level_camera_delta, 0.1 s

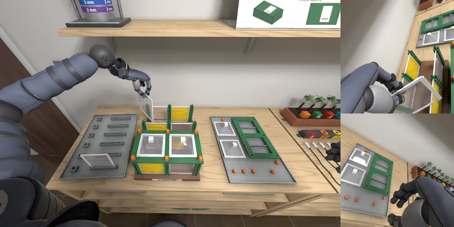R 468 342 155, 1 100 1, 31 -1 95, 18, tips 15 30 125, 24 63 125, 6 64 125, -10 40 66, -21 39 60. L -119 340 473, 3 100 2, -78 4 -62, 0, tips 15 -42 124, 24 -53 125, 7 -53 125, -10 -43 56, -22 -42 51. Base. Head 18 44. Camera 693, 0 70 72, 100 0 0

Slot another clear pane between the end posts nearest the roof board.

R500500500500500500501m500500500r500500500l500500500 L554504508501517499500t508455468i493524487m497523485r500500500l500500500 B500500500 E500500
